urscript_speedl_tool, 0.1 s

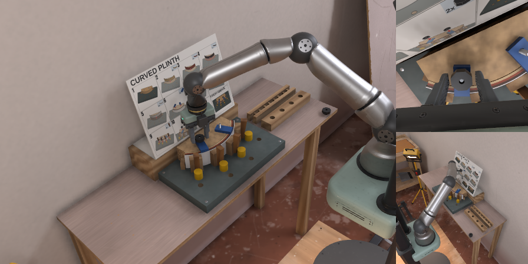R -66 979 1191, 0 100 0, 90 0 44, 43. Base. Camera 1958, -5 63 78, 100 7 0

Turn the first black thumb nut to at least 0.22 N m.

speedl(in_tool([0.000, 0.000, 0.000, 0.00, 0.00, 0.00]), a=5)
rq_move(245)
set_base([0.000, 0.000, 0.00])
